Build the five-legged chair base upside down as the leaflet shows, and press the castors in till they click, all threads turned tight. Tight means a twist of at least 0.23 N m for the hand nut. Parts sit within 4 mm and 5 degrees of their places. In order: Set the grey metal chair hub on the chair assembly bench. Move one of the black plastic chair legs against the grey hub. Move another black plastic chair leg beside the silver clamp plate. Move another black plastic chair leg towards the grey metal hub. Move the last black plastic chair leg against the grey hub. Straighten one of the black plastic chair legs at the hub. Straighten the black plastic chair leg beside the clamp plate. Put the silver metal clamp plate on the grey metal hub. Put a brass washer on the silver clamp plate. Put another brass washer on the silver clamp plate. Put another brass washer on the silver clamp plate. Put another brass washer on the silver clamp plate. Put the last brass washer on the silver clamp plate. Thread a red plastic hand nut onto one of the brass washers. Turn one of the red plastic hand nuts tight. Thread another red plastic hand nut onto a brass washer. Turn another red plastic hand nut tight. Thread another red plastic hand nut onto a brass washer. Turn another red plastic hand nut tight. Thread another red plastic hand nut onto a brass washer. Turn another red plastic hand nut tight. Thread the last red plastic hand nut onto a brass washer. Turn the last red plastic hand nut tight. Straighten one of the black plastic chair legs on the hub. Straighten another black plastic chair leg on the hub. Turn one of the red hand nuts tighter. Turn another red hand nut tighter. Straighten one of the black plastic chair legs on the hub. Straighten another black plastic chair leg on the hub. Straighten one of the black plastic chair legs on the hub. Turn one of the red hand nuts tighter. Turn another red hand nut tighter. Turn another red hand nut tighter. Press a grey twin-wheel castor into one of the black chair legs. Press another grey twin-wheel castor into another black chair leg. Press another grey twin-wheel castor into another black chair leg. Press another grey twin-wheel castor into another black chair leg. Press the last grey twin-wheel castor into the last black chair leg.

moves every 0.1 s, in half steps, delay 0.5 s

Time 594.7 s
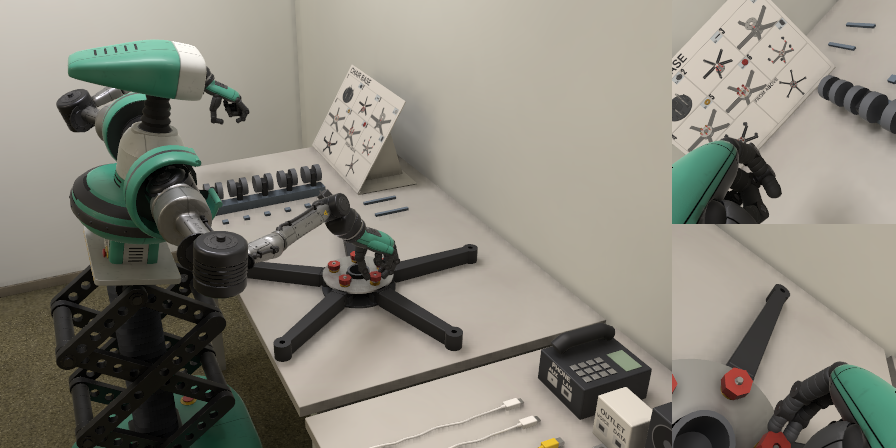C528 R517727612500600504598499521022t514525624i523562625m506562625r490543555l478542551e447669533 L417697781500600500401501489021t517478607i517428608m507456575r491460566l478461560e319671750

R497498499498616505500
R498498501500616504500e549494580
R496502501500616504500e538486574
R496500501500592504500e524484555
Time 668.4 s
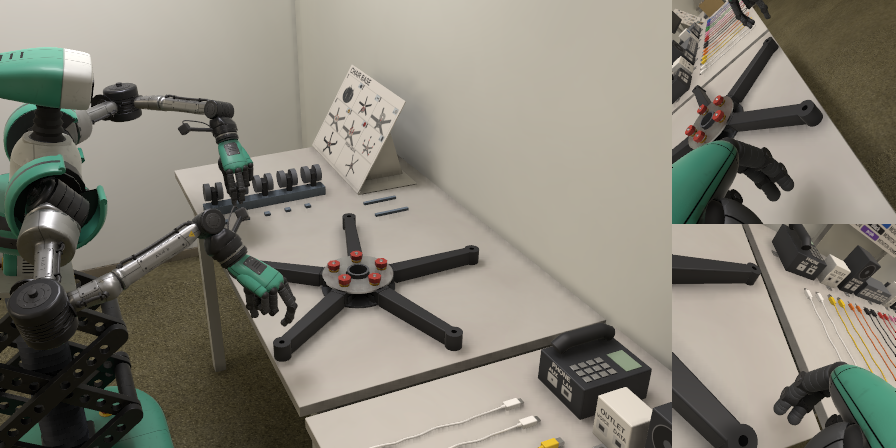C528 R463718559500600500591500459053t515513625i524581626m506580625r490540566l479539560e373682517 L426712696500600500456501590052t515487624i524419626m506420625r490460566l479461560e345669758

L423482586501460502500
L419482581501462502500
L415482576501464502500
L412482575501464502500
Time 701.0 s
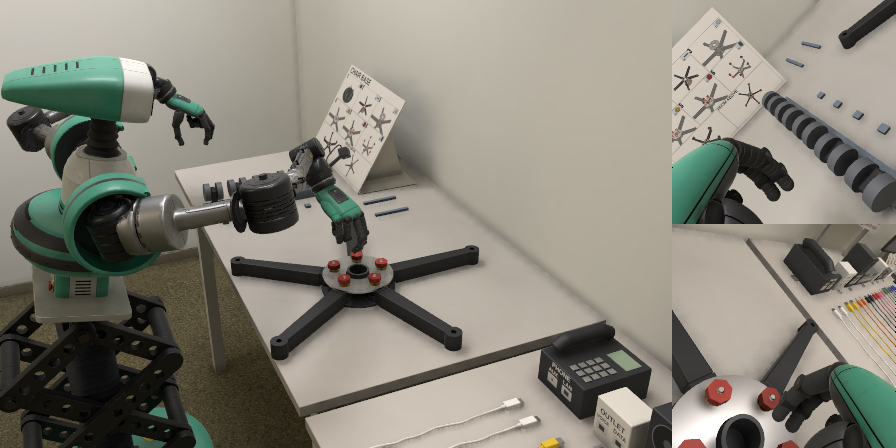C528 R503713624500600500571500430039t515520625i523574625m506573625r490540566l478539560e467654559 L396695747500600499401500488052t515487624i524419626m506420625r490460566l479461560e299670714

R570510419499446498500e473508397
R571510416499444498500e465508400
R570510419501442497500e462514409
R570512417501442497500e463520422
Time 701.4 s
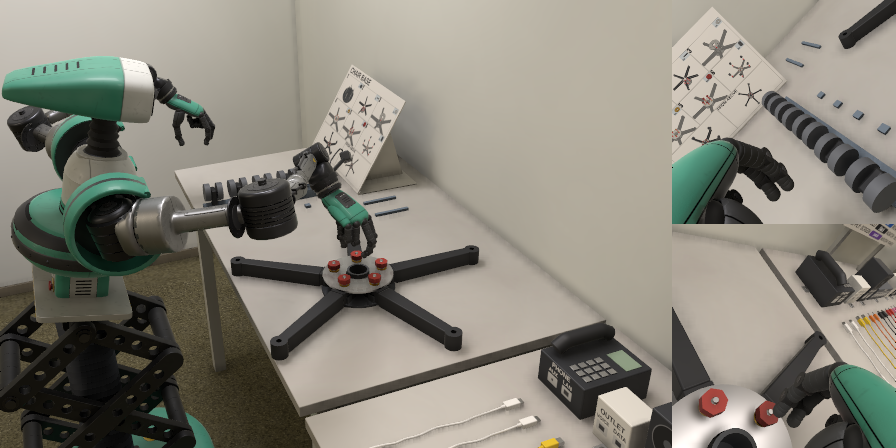C528 R508714618499600500580500440050t515515625i524579625m506579626r490540566l478539560e466655554 L396696747500600499401500488052t515487624i524419626m506420625r490460566l479461560e299670714

R571512416499444498500
R571512416500444500500
R572512418500444500500
R574512417502444499500
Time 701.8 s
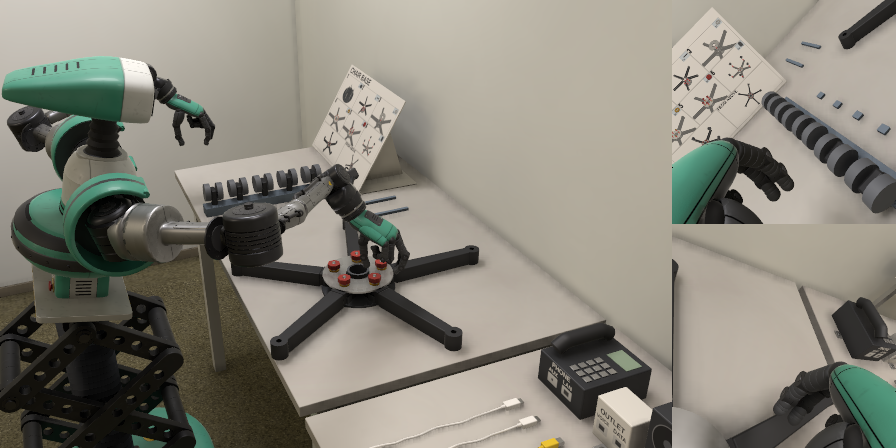C528 R522716601499600499597500476052t515513625i524580625m506580626r490540566l478539560e461657534 L396695747500600499401500488052t515487624i524419626m506420625r490460566l479461560e299671714

R572512418502444499500
R567512422501448497500
R554510439501460497500
R538506458499472498500
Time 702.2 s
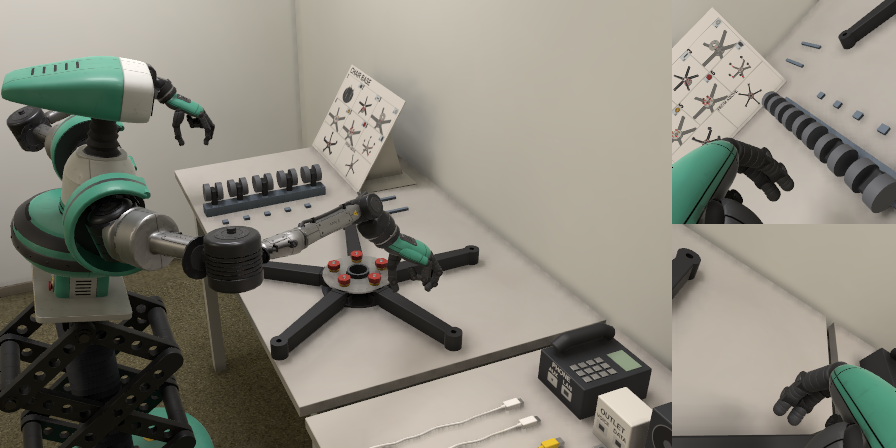C528 R535719586499600499599501512052t515513625i524580625m506580626r490540566l478539560e454661520 L396695746500600499401500488052t515487624i524419626m506420625r490460566l479461560e299670714

R520502478499484498500
hold
hold
hold
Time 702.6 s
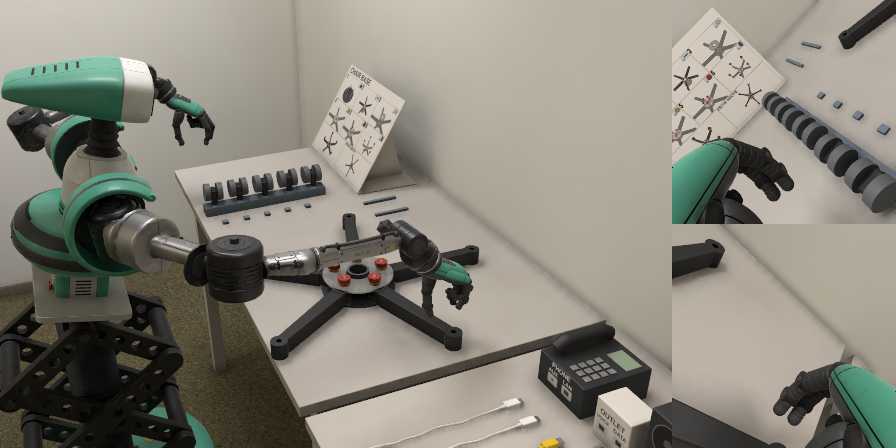C528 R550721569499600500587501550052t515513625i524580625m506580626r490540566l478539560e454665520 L396695746500600499401500488052t515487624i524419626m506420625r490460566l479461560e299670714

R501520502
R501540504e504508505
R500550504e505512507
R501548502502500499500e502516506
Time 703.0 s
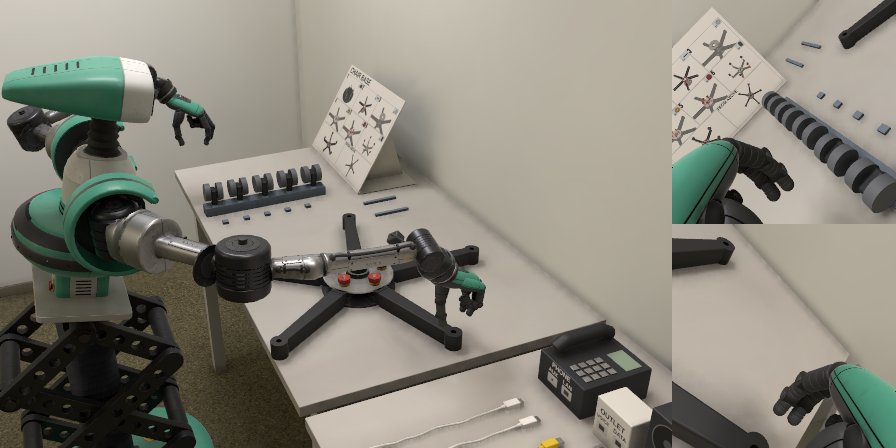C528 R555722563500600500579500561052t515513625i524580625m506580626r490540566l478539560e457668524 L396695747500600499401500488052t515487624i524419626m506420625r490460566l479461560e299670714

R500544500
R498538501
R500522500
R500508500
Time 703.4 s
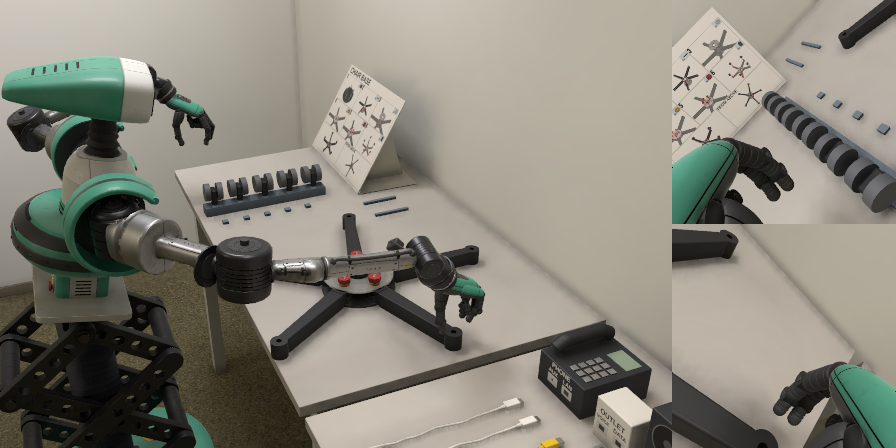C528 R555728564500600499579500561052t515513625i524580625m506580626r490540566l478539560e457669525 L396696747500600499401499488052t515487624i524419626m506420625r490460566l479461560e299671714

hold
hold
Rt500505500i500497500m500497500
Rt500510500i500491500m500491500
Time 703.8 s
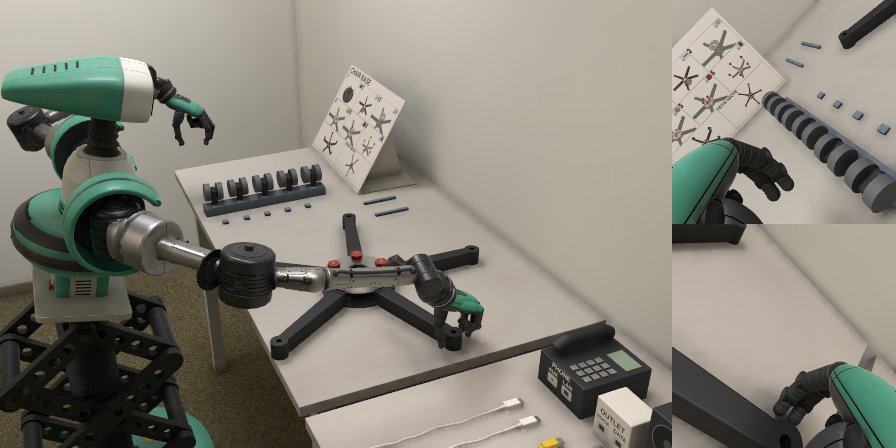C528 R555736564500600500579500561052t515513625i524580625m506580626r490540566l478539560e458672526 L396695746500600499401500488052t515487624i524419626m506420625r490460566l479461560e299670714

Rt500514500i500488500m500488500
Rt500512500i500488500m500488500
Rt501503499i499499499m500499499r500500499
Rt501507498i499500499m500500499r500500497l501501498
Rt501512497i499497499m500498498
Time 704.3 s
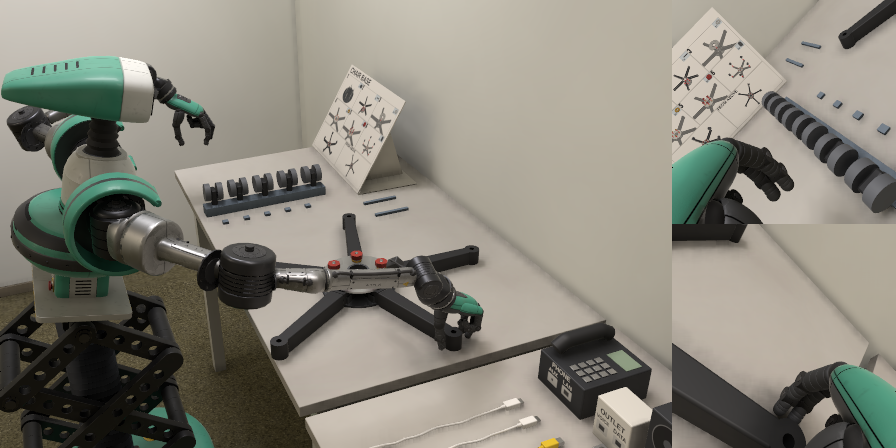C528 R555737564500600500579500561051t515514625i524579625m506580626r490540566l478539560e458672526 L396695747500600499401500488052t515487624i524419626m506420625r490460566l479461560e299670714

Rt501511497r500500497l501500497
Rt501512497i499493499m500494499r500500497l500500498
Rt501512497r500500497l500500498
Rr500500497l500500498
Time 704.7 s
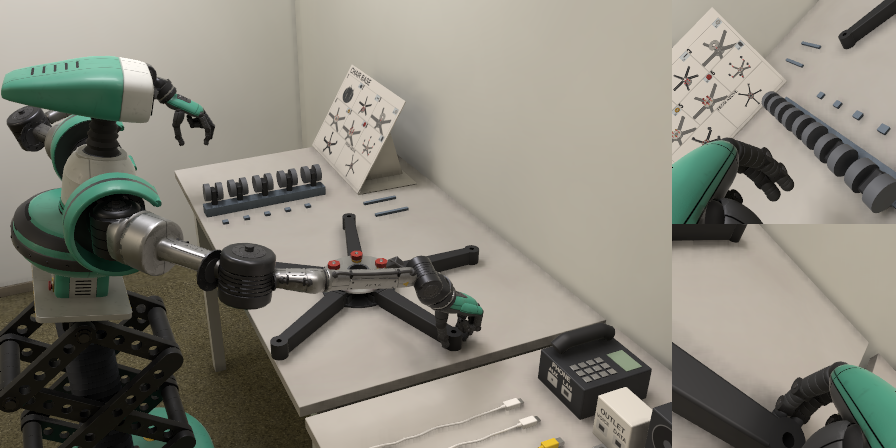C528 R555737564500600500579500561030t515523625i524569626m506568626r490540566l478539560e458672526 L396695747500600499401500488052t515487624i524419626m506420625r490460566l479461560e299670714

Rr500500497l501501498
Rt501513497l501501498
Rr500501498l500501498
hold
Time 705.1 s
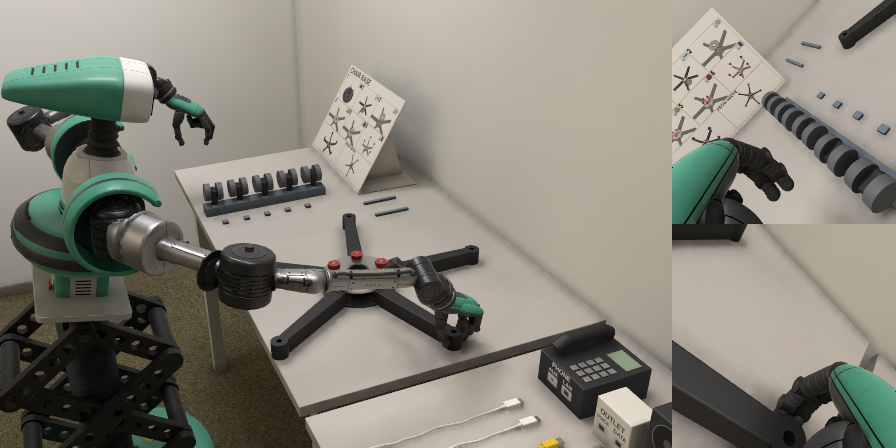C528 R555737564500600500579500561029t515525624i524569625m506569625r490540563l479539557e458672526 L396695746500600499401500488052t515487624i524419626m506420625r490460566l479461560e299670714

hold
Rr500501499l500501498
hold
hold
Rm500495498r499501499
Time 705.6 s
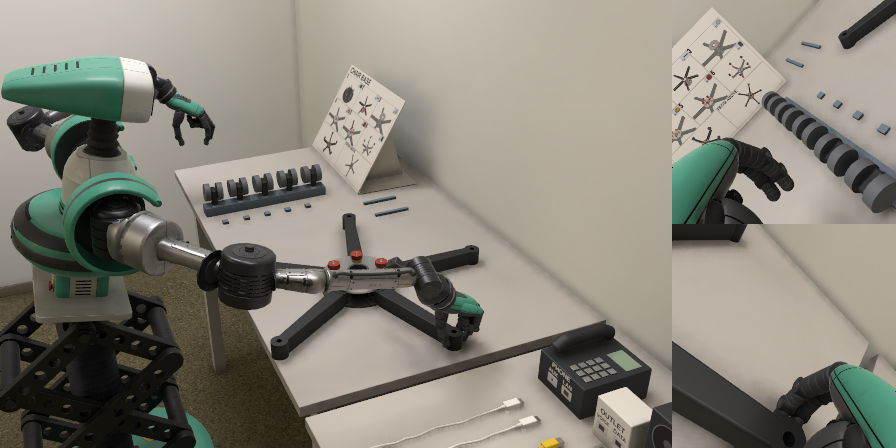C528 R555737564500600500579500561029t514525624i523568625m506568625r490541558l479541553e458672526 L396695747500600499401500488052t515487624i524419626m506420625r490460566l479461560e299670714

hold
hold
R497496499
R495496498
R492498496
R492498496
R494496496
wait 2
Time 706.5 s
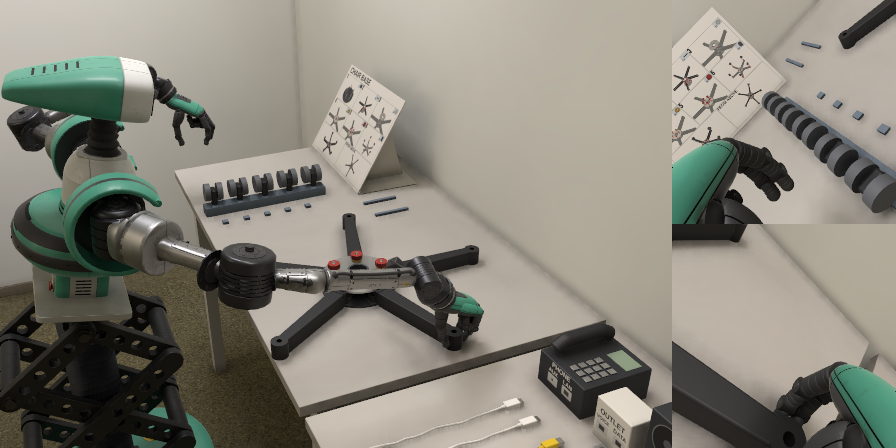C528 R555737564500600500579500561029t514525624i523568625m506568625r490542556l478542551e458672526 L396695747500600499401499488052t515487624i524419626m506420625r490460566l479461560e299670714

hold
hold
R495498498
Rt501511498r500501500
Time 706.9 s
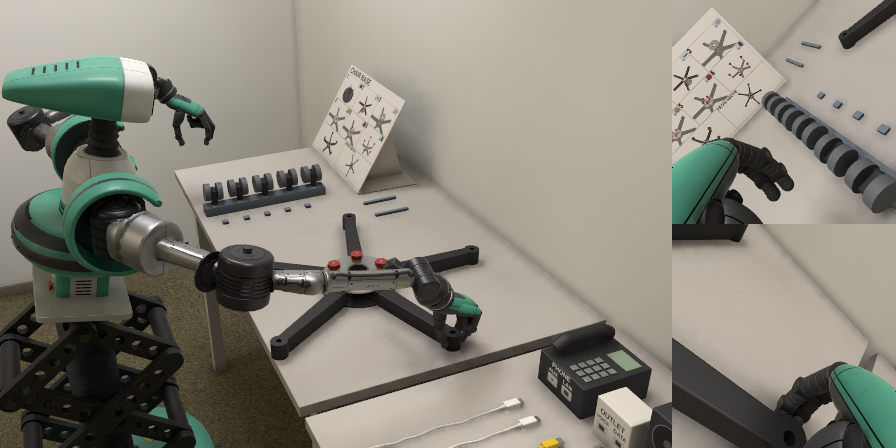C528 R554737563500600500579499561029t514526624i523569625m506568625r490542556l478542551e457672524 L396695747500600499401499488052t515487624i524419626m506420625r490460566l479461560e299670714

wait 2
Rt500505499i500496499m500497499
Rt500500499i500499500m500499500r500499500
Rt500499500i500501500m500501500
Rt500498500i500502500m500502500
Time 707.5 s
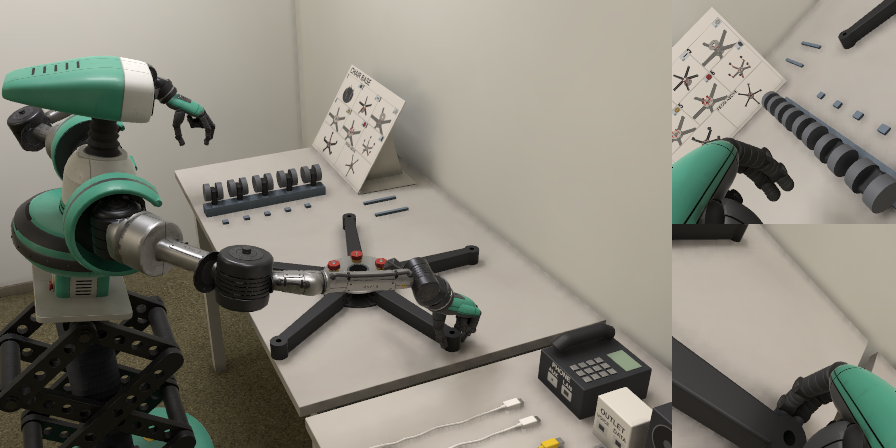C528 R554737563501600500579499561029t515526624i523569625m506569625r490542556l478542551e457672524 L396695747500600499401499488052t515487624i524419626m506420625r490460566l479461560e299670714

R497498499t500498500i500502500m500502500
Rt500497500i500502500m500502500
Rt500492500i500507499m500508499r500500503l500499503
Rt501491500i499510499m500511499r500499504
Ri500506500m500507500r500497504l501498506
Ri500501500m500502500r500499505
Rm500499500r500500504l500500503
Ri500499500r500501503l500500502
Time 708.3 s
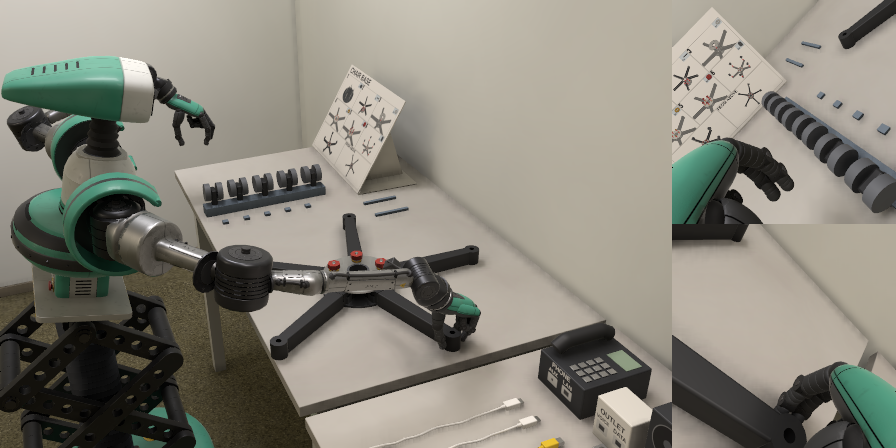C528 R553737563500600500579500561036t514523624i524573626m506573626r490542556l478542551e457672524 L396695747500600499401499488052t515487624i524419626m506420625r490460566l479461560e299670714

Rr500500502l500500502
Rr500500502
hold
hold
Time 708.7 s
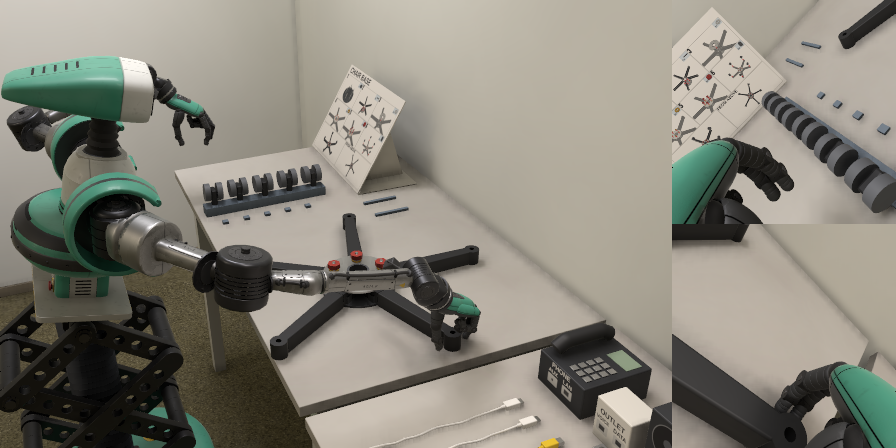C528 R553736563500600500579500561053t515514624i524581625m506582625r490540562l479540556e457672524 L396695747500600499401500488052t515487624i524419626m506420625r490460566l479461560e299670714

R500490500
R500474500
R500458500
R497450499
R499450498
R500456500
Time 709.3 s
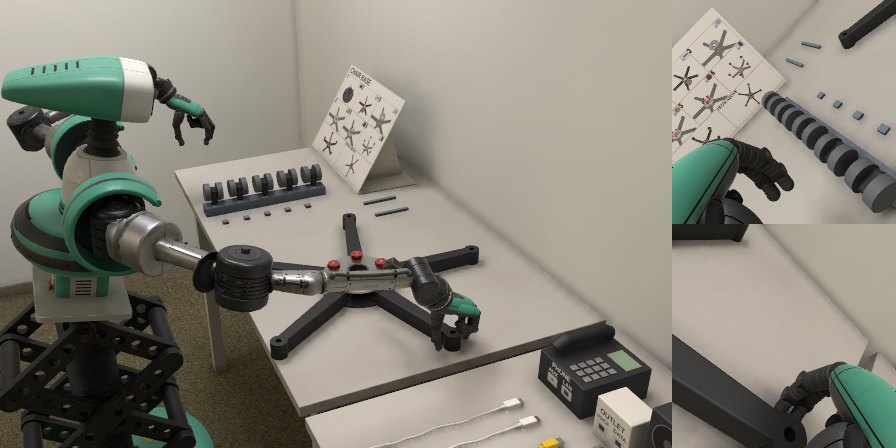C528 R553737563500600500579500561052t515514624i524580625m506581625r490540566l478540559e457672524 L396695747500600499401500488052t515487624i524419626m506420625r490460566l479461560e299670714

R500470500
R500486500
hold
hold
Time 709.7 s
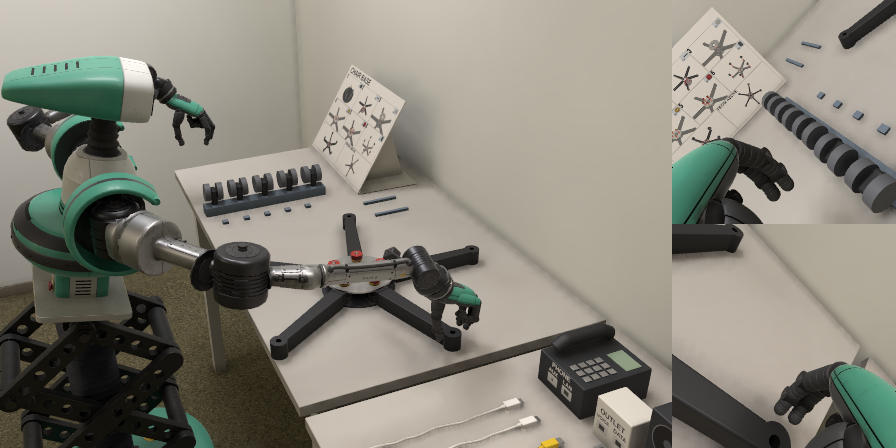C528 R553731563500600500579500561052t515514624i524580625m506581625r490540566l478540559e456670522 L396695747500600499401500488052t515487624i524419626m506420625r490460566l479461560e299670714

hold
R503520503
R507538506e509506514
R506548504
